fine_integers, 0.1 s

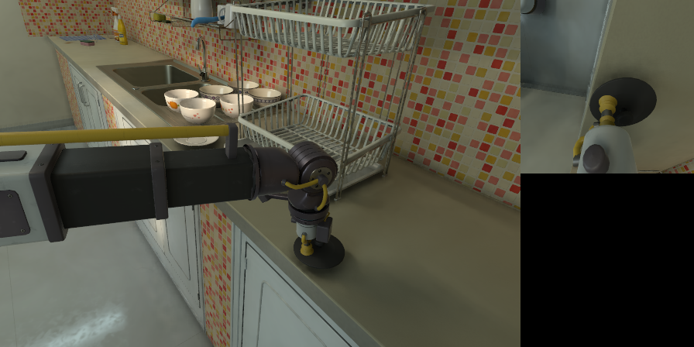R 714 -228 869, 10 -3 -99, 86 51 7, 0. Camera 358 -513 1296, 54 67 -50, 80 -60 6
71373,-22845,86939,15023,26375,328,0

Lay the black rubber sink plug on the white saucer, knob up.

71769,-20220,89945,15030,26384,337,0
